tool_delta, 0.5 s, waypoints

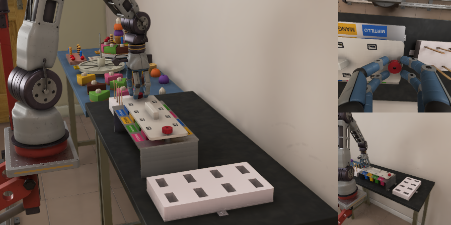R -114 558 1704, 1 100 0, -39 0 92, 25, tips 19 -20 147, 18 21 147, -18 21 147, -18 -20 146. Camera 698, 0 35 94, 100 1 0

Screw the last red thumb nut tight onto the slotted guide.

R500500500500500377492t500506500i500494500m500495500r500505500
